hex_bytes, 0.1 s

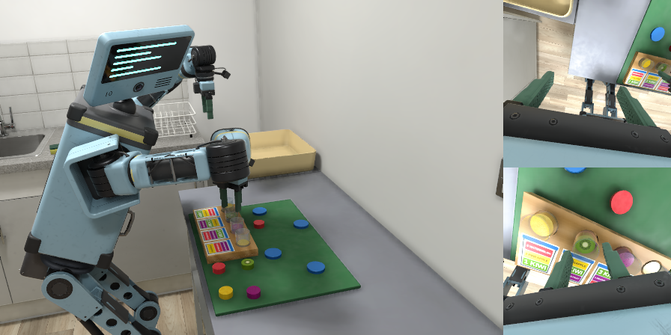R -92 629 1322, 0 100 0, 79 0 -62, 48. L -180 390 1637, 0 100 0, 25 0 -97, 100. Base. Camera 717, -1 35 94, 100 4 0

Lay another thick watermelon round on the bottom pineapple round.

7C68267D07FC7FF7F290C800800800800800800174800800800
